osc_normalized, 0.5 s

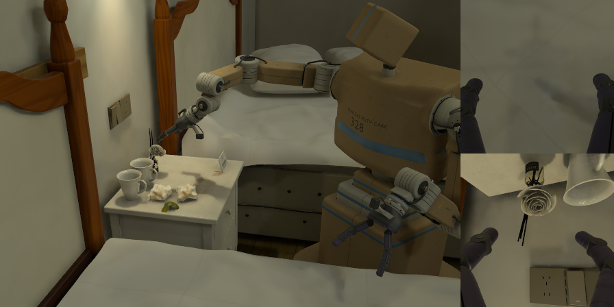R 563 -588 184, 37 -67 -64, 90 44 5, 92, tips 0 -55 146, 0 54 147. L 455 281 121, 74 0 -67, 0 -100 0, 126, tips 0 75 146, 0 -74 147. Camera 1265 954 855, -49 -77 -41, -84 54 -1

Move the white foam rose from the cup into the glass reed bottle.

[-0.078, 0.127, 0.077, 0.000, 0.000, 0.000, -0.46, 0.000, 0.000, 0.000, 0.000, 0.000, 0.000, 0.000, 0.000, 0.000, 0.000, 0.000, 0.000, -1.00, 0.000, 0.000, 0.000, 0.000, 0.000, 0.000]
